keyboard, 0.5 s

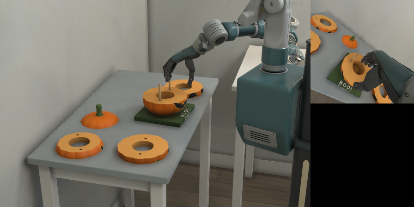R 74 688 1753, -11 99 2, -95 -11 29, 65, tips 15 7 124, 21 87 125, 4 87 125, -12 87 122, -28 89 109. Base. Camera 841, -1 41 91, 100 2 0

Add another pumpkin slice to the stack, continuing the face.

> a29 r11 s104 k1 q3 l1
